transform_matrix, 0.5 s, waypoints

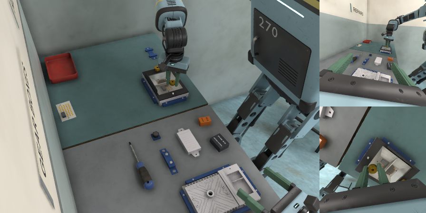R 359 -209 78, 0 1 -100, 73 -68 0, 25. L 395 335 184, 27 -96 -7, -96 -25 -16, 110. Base. Camera 801 574 873, -31 -62 -72, -91 42 2
right matrix: 0.681 0.733 0.002 0.359 0.732 -0.681 0.008 -0.209 0.008 -0.004 -1.000 0.078; gripper: 0.025
left matrix: -0.133 -0.955 0.265 0.395 -0.110 -0.251 -0.962 0.335 0.985 -0.157 -0.072 0.184; gripper: 0.110
base: 0.000 0.000 0.000

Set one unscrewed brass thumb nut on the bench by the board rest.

right matrix: 0.977 0.211 0.000 0.319 0.211 -0.977 0.002 -0.353 0.001 -0.002 -1.000 0.073; gripper: 0.000
left matrix: -0.131 -0.955 0.265 0.395 -0.110 -0.252 -0.962 0.335 0.985 -0.155 -0.072 0.184
